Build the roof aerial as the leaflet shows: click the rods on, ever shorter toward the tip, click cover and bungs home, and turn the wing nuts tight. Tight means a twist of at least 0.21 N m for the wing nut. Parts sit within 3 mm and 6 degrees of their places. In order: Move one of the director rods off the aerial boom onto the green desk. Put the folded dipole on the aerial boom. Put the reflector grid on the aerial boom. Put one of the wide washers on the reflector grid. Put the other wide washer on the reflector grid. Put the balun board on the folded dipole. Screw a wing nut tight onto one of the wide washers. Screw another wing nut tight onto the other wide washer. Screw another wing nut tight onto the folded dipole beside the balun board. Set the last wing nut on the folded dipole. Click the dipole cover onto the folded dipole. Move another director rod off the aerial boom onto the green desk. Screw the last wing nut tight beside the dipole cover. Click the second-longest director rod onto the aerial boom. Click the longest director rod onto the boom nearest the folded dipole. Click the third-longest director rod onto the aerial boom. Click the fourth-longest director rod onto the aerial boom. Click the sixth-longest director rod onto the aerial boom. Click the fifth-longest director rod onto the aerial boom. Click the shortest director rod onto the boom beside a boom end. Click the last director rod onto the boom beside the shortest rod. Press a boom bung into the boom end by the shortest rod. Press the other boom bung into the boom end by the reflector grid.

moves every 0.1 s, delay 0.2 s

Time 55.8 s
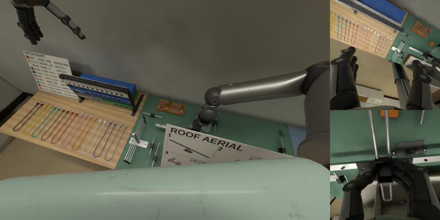C559 R547672315502600500596498473034t500473644i523524646m500524646r477524646e608563309 L409558357500600499600500506126t500576645i523426647m500426647r477426647e405488281

R499500499
R500502499500500500500
R500503499
R501503499
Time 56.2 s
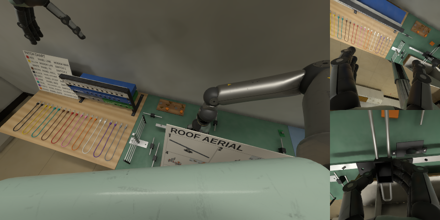C559 R547672315503600501596498473034t500473644i523524646m500524646r477524646e607563310 L409558357500600500600500506126t500576645i523426647m500426647r477426647e405488281

R500499499
hold
hold
hold
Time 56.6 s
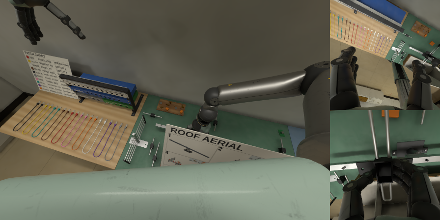C559 R546672315502600501596498473034t500473644i523524646m500524646r477524646e608563309 L409558357500600500600500506126t500576645i523426647m500426647r477426647e405488282

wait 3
R500500499t500534486i500479492m500483495r500480493
hold
R500501499
hold
hold
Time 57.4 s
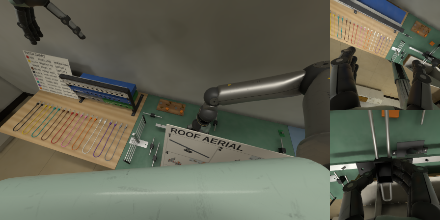C559 R546673315502600501596498473034t500473644i523524646m500524646r477524646e608563310 L409558357500600500600500506126t500576645i523426647m500426647r477426647e405488282

hold
R500499499
R501498499
R501499500
R500498498
